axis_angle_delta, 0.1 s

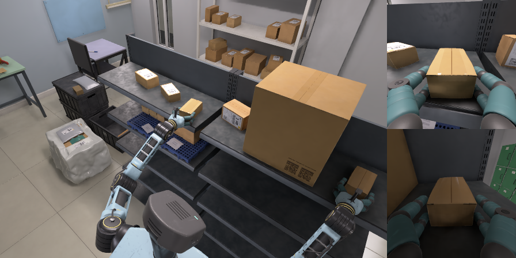R 606 -548 357, 92 -34 -18, -35 -94 0, 84, tips 19 -50 131, 19 50 131, -19 50 131, -19 -50 131. L 779 277 356, 98 -10 -17, -11 -99 0, 72, tips 19 44 131, 19 -44 131, -19 -44 131, -19 44 131. Base. Camera -174 -181 1161, 70 30 -65, 41 -91 1

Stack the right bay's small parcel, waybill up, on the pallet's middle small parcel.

right position: 0.0 0.0 0.0; rotation: -0.77 -0.40 -0.50 0.1; gripper: 7.3; thumb: 0.0 0.7 0.0; index: 0.0 -1.0 0.0; middle: 0.0 -1.0 0.0; ring: 0.0 1.0 0.0
left position: 0.0 0.0 0.0; gripper: 5.7; thumb: 0.0 -0.9 -0.1; index: 0.0 1.6 -0.1; middle: 0.0 1.6 -0.1; ring: 0.0 -1.6 -0.1
